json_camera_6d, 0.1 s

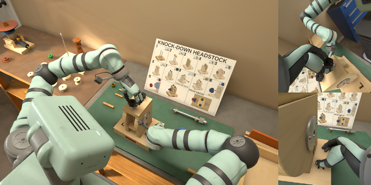R 54 178 973, -44 33 83, 76 -36 54, 39, tips 13 13 105, 20 65 105, 5 64 105. L -26 37 836, 4 68 74, -83 -38 39, 26, tips 13 -18 104, 19 -57 105, 5 -57 105. Base. Camera 908, -3 -68 -74
{"right": {"position": [0.054, 0.178, 0.973], "rotation": [-0.484, -0.871, 0.089, 0.756, -0.364, 0.544], "gripper": 0.039, "thumb": [0.013, 0.013, 0.105], "index": [0.020, 0.065, 0.105], "middle": [0.005, 0.064, 0.105]}, "left": {"position": [-0.026, 0.037, 0.836], "rotation": [-0.549, 0.629, -0.550, -0.835, -0.384, 0.394], "gripper": 0.026, "thumb": [0.013, -0.018, 0.104], "index": [0.019, -0.057, 0.105], "middle": [0.005, -0.057, 0.105]}, "base": [0.000, 0.000, 0.000]}

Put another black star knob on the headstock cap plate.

{"right": {"position": [0.054, 0.182, 0.976], "rotation": [-0.477, -0.874, 0.096, 0.757, -0.353, 0.551], "gripper": 0.041, "thumb": [0.013, 0.013, 0.105], "index": [0.020, 0.065, 0.105], "middle": [0.004, 0.069, 0.107]}, "left": {"position": [-0.025, 0.040, 0.841], "rotation": [-0.556, 0.625, -0.547, -0.830, -0.389, 0.399], "gripper": 0.011, "thumb": [0.013, -0.029, 0.102], "index": [0.018, -0.050, 0.103], "middle": [0.005, -0.053, 0.104]}, "base": [0.000, 0.000, 0.000]}
